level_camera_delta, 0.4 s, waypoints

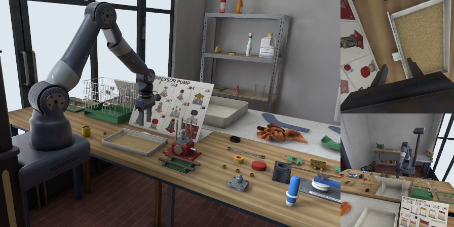R -102 458 1291, 0 100 -1, -45 0 -89, 56. Base. Camera 1362, 1 30 95, 100 -4 0

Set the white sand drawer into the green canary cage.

R502566495 B500500500
